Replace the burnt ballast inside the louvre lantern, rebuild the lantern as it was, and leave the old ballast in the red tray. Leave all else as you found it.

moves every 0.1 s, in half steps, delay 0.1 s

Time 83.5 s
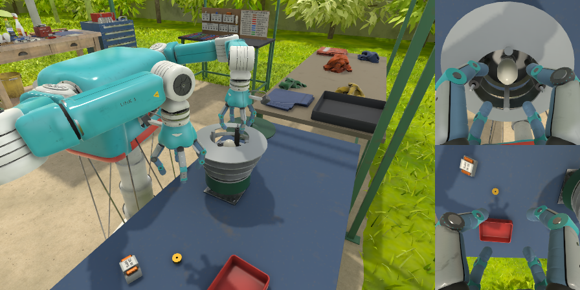C532 R477592370500600500596500528069t500459623i541500623m500541623r459500623e420549326 L516595432500600500528500404069t500541623i541500623m500459623r459500623e509549503

L470534516
L472552516500504500500
L480562511
L491558505500502500500
L496550501
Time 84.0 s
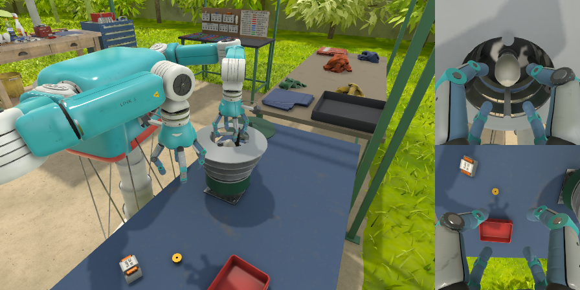C532 R477592370500600500596500528069t500459623i541500623m500541623r459500623e420549326 L511606434500600500525500403069t500541623i541500623m500459623r459500623e512555507

L498544501
L498540501
L498524501
hold
hold
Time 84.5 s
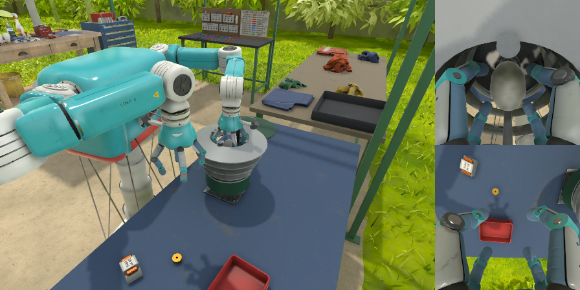C532 R477592370500600500596500528069t500459623i541500623m500541623r459500623e420549326 L511618435500600500525500403069t500541623i541500623m500459623r459500623e512561507

hold
Lt500520500i518500500m500481500r481500500
Lt500515502i515500501m500485501r485500501
Lt500513501i513500500m500487500r486500500
Lt500509500i509500500m500490500r490500500
Lt500510499i508500500m500491500r491500500
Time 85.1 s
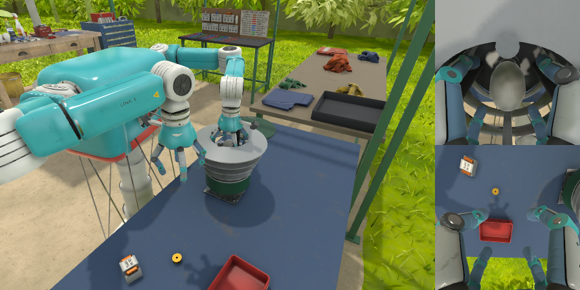C532 R477592370500600500596500528069t500459623i541500623m500541623r459500623e420549326 L510618435500600500525500403100t500557625i556500624m500444624r444500624e512561507

Lt500510499i507500500m500492500r492500500
Lt500509499i507500500m500491499r492500499
Li508500500m500489498r489500498
L498498501t500511496i511500498m500485495r486500496
Lt500516494i515500496m500480492r482500494
Lt500519492i521500492m500475489r477500490
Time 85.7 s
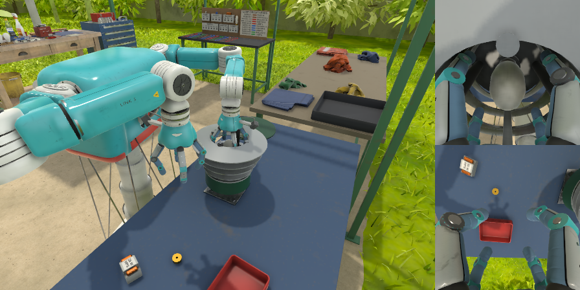C532 R477592370500600500596500528069t500459623i541500623m500541623r459500623e420549326 L510618435500600500525500403112t500563626i562500626m500438626r437500626e512561507

Lt500520491i525500489r475500489
L498496501
L498484501
L498468501
L500448500
L498432501t500512498i512500496m500488496r490500496
L498426501t500513497i519500492m500481492r483500492
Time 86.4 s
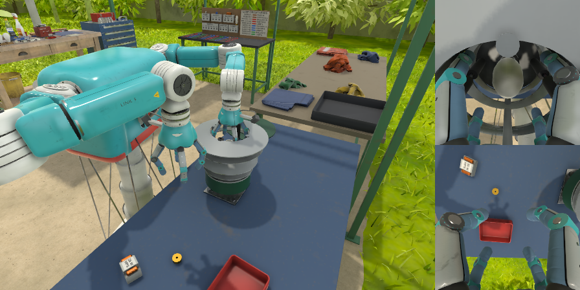C532 R478592370500600500596500528069t500459623i541500623m500541623r459500623e420549326 L511611435500600500525500403112t500562625i562500626m500438626r437500626e512558507

L498424501t500512497i523500490m500476489r480500491
L499424503t500516493i525500489m500475489r477500490
L505426509t500520491r475500489
L525440532t500522490
L544454557
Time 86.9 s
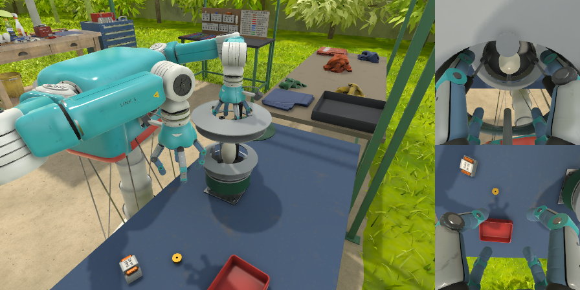C532 R477592370500600500596500528069t500459623i541500623m500541623r459500623e420549326 L512592436500600500525500403112t500563625i563500626m500437626r437500626e511548508

L559476575
L566488584
L567494583
L568494585500500500500
L568496585
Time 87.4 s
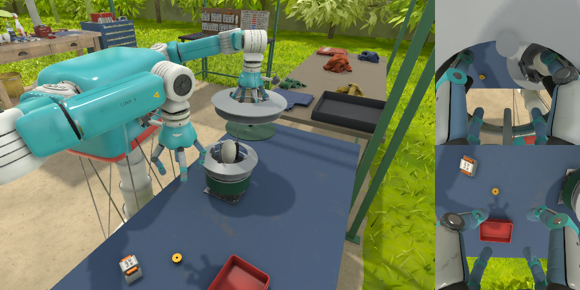C532 R478592370500600500596500528069t500459623i541500623m500541623r459500623e420549326 L529588457500600500525500403112t500563625i563500626m500437626r437500626e513546525

L568500585
L565514582
L559534577
L548560562
L537580547
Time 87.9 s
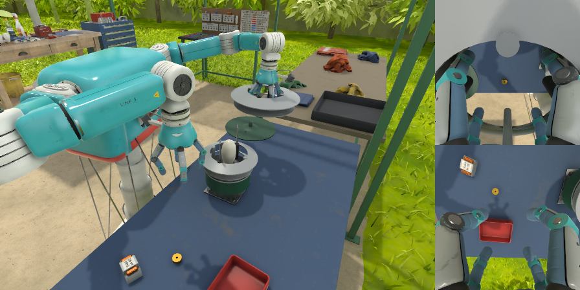C532 R478592370500600500596500528069t500459623i541500623m500541623r459500623e420549326 L548594479500600500525500403112t500563625i563500626m500437626r437500626e513550541

L523592530
L512600517
L504602507
L499602503
L498602501
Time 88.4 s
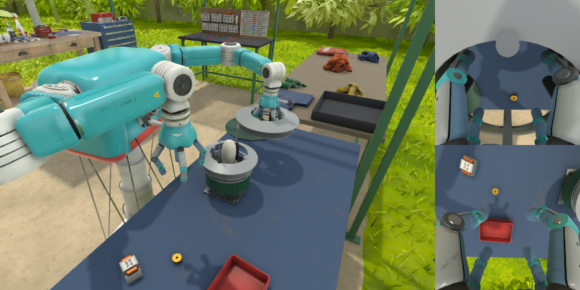C532 R478592370500600500596500528069t500459623i541500623m500541623r459500623e420549326 L553623485500600500525500403112t500563625i563500626m500437626r437500626e514564547

L498604501
L498598501
L496588501
L496572501
L498558501
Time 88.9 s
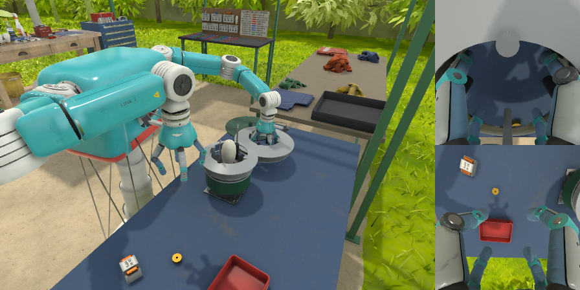C532 R478592370500600500596500528069t500459623i541500623m500541623r459500623e420549326 L553651485500600500525500403112t500563625i563500626m500437626r437500626e514578544

L498544501
L498532501
L498520501
L496516499
L497506499
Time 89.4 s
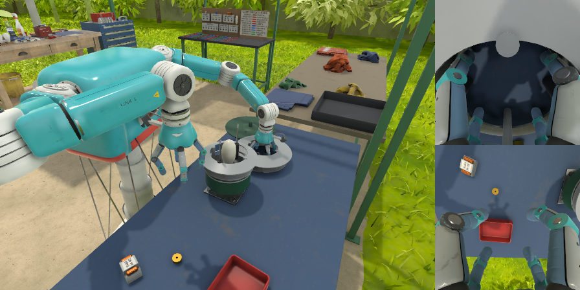C532 R478592370500600500596500528069t500459623i541500623m500541623r459500623e420549326 L553662485500600500525500403112t500563625i563500626m500437626r437500626e513585542

hold
hold
L499498503t500504499i505500497m500496497r497500497
L499494503t500491498i497500497m500504497r505500497
L499492503i497500497m500504497
L499488503t500491499i495500498m500507499r508500499
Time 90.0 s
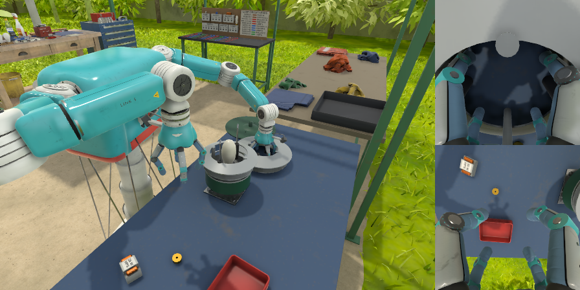C532 R477592370500600500596500528069t500459623i541500623m500541623r459500623e420549326 L553662485500600500525500403105t500558624i560500625m500440624r440500624e513586541

L498470501t500494500i491500499m500510500r511500500
L498442501t500495500i490500500m500511500r512500500
L498416501500506500500t500495500i489500500m500510500r511500500
L498400501500516500500t500495500i489500500m500510500r504500500
L498394501500538500500t500494500i496500500m500504500r505500500
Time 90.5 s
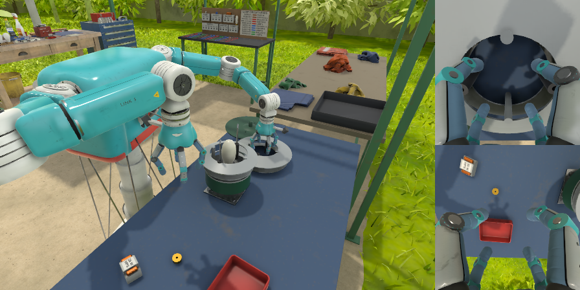C532 R477592370500600500596500528069t500459623i541500623m500541623r459500623e420549326 L553648485501600500522500402081t500548623i547500624m500454624r455500623e513580544

L497390499500562500500t500494500i495500500m500504500r504500500
L497394499501580502500t500495499i486500497m500514497r515500497
L497398499501592502500t500476493i460500485m500540485r539500485
L494400494500596500500t500493499i491500499m500508499r508500499
L487404487498596501500t500505501i513500503m500486503r487500503
